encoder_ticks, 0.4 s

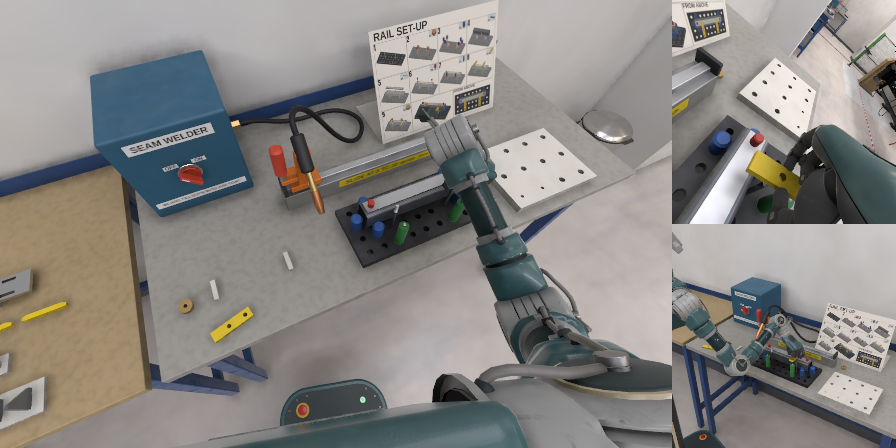R joints 19 29 -11 98 -6 -106 77, 521 -367 122, 1 -1 -100, 25 -97 1, 10, tips 17 29 107, 18 63 108, 6 45 63, -10 43 56, -22 41 51. Torso joints 846. Base. Head -9 59. Camera 120 -15 701, 50 -7 -86, -15 -99 0
2267,2380,1928,3162,1977,848,2922,10,17,29,107,18,63,108,6,45,63,-10,43,56,-22,41,51,846,0,0,2048,1950,2723

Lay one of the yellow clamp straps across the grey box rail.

2266,2373,1926,3147,1970,858,2932,0,18,42,100,21,47,99,6,45,62,-11,43,56,-21,41,52,846,0,0,2048,1950,2722
